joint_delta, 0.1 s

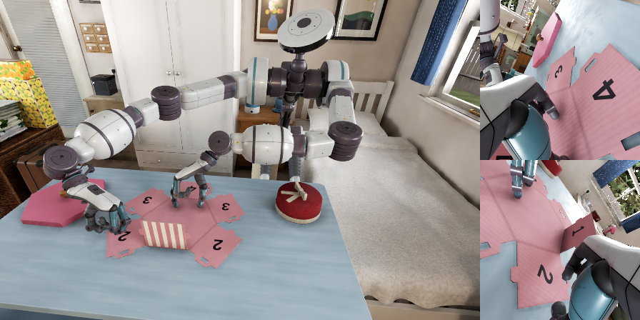R joints -63 130 81 31 146 -77 -118, 885 -606 880, 35 5 -94, 11 99 9, 24, tips 24 27 133, 25 89 135, 8 55 93. L joints 110 -4 -91 84 44 -54 11, 703 -406 869, 48 5 -88, -17 98 -4, 42, tips 14 -16 151, 21 -103 153, 8 -54 93. Torso joints 374. Camera 1352 -170 1461, -85 -6 -52, -9 100 2

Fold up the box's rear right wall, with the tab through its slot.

R475519506465509497478507t500496502i499504502m500500500 L494501498492498509498497t505497501i501499500m500500500
